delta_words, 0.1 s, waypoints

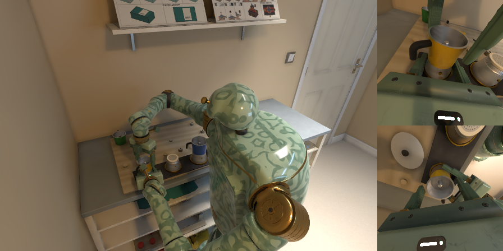R -199 664 750, 0 100 0, 88 0 -48, 80. L -199 726 746, -33 31 89, 94 0 35, 60. Base. Camera 1637, 0 53 85, 100 0 0

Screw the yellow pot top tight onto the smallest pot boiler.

R down 2 ccw 5 close 25 L left 1 down 3 near 1 tipnear 1 ccw 1 close 15 B500500500
